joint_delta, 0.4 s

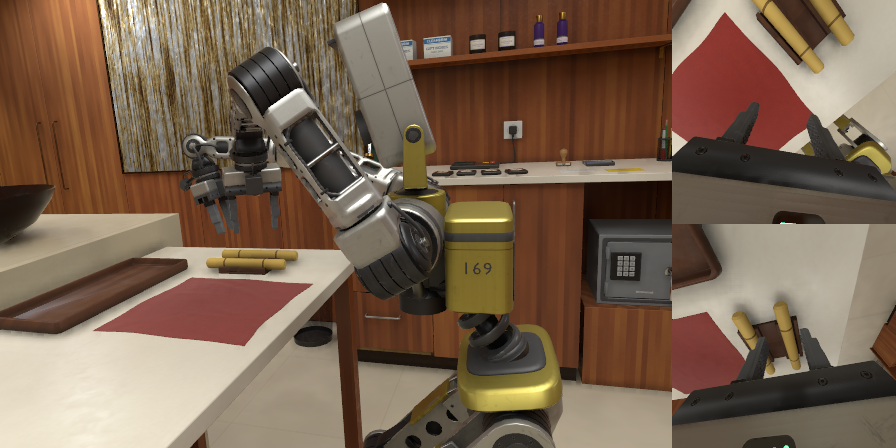R joints 115 14 -121 36 -51 111 -160, 541 -206 91, -27 1 -96, -2 -100 0, 45. L joints 150 8 -122 94 -31 67 2, 375 -26 135, 10 -15 -98, -86 -51 -1, 68. Torso joints 232. Base. Camera -78 923 341, 28 -94 -20, -96 -27 -7

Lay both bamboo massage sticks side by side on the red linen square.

R494507499518498483506500 L517381510466473457937488 B500500500
